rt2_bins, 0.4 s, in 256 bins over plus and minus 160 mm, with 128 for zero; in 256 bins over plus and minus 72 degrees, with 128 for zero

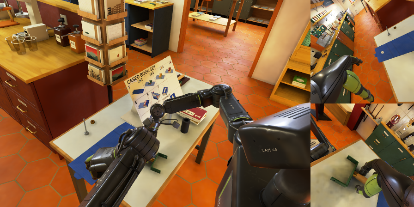R 393 -285 18, 0 0 -100, 8 100 0, 37, tips 15 21 124, 23 73 125, 6 73 125, -10 40 66, -21 39 60. L 426 -21 236, 0 0 -100, -100 0 0, 96, tips 15 12 123, 23 -106 124, 6 -106 125, -10 -40 66, -21 -39 60. Base. Camera 215 274 778, 23 -76 -61, -94 -34 7

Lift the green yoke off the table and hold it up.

0 127 128 124 128 128 128 154 128 128 128 128 128 128 128 128 128 128 128 128 128 128 128 128 128 128 128 128 128 0 128 128 128 128 128 128 128 128 128 128 128 128 128 128 128 128 128 128
